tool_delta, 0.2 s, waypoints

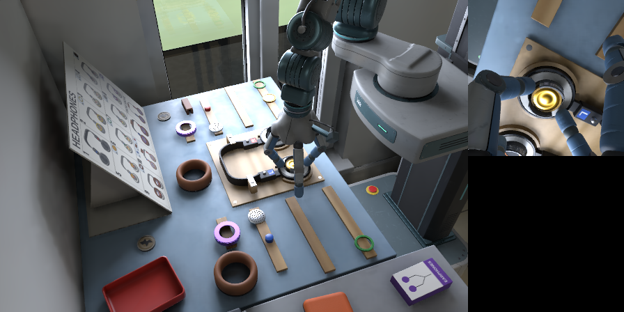R 107 736 726, 0 100 0, -100 0 -2, 45, tips 0 -32 157, 99 0 156, 0 32 157, -98 0 155. Camera 768, -4 70 71, 100 5 0

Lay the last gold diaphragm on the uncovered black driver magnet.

R498500477500500500501t500500500i500500500m500500500r500500500
